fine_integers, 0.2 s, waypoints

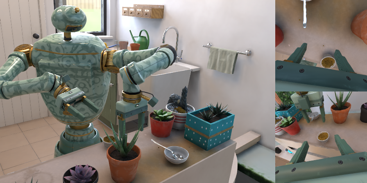R 489 228 83, 31 86 -41, 94 -34 -1, 74. L 530 401 48, 2 3 -100, 78 -62 -1, 78. Camera 1299 503 476, -94 -11 -33, -13 99 4
48879,22841,8299,-18185,-12597,-11643,7396,53022,40149,4802,-28104,-13508,-483,7760

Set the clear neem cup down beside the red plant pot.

48858,22838,8342,-18176,-12594,-11666,7397,52752,35954,4680,-28570,-12720,-393,7760
